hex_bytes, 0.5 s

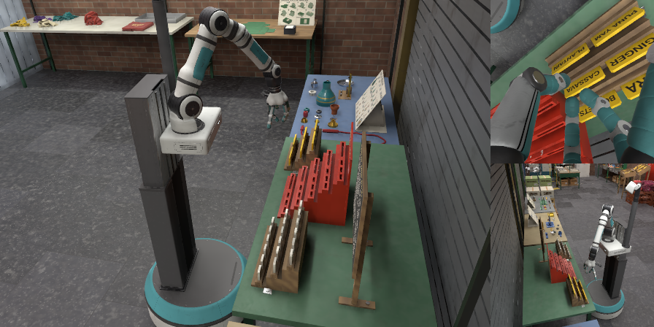R 138 900 1830, 17 99 -4, 96 -17 -24, 19, tips 0 -17 147, 113 -36 129, 10 14 147, -10 14 147, -113 -36 129. Base. Camera 1144, -2 54 84, 100 5 0

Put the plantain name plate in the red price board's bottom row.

6F1952D798897FD7E8E2C800800800800800800800800800800800800800800800800800800
